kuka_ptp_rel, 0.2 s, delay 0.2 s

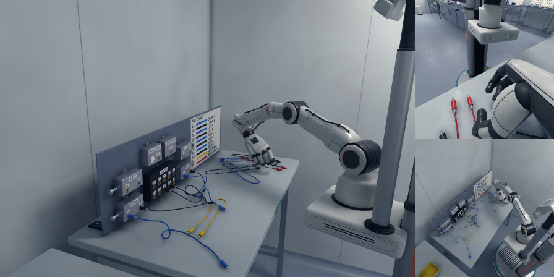R joints 18 65 47 -71 150 150, 562 -253 888, -32 -38 -87, -77 64 0, 26, tips 24 33 155, 24 100 157, 9 62 105, -14 57 94, -30 55 85. Torso joints 517. Base. Camera -225 1230 1471, 62 -74 -26, -77 -64 1

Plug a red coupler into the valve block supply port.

PTP_REL {A1 0.98, A2 -1.73, A3 3.96, A4 2.78, A5 -5.37, A6 2.68}
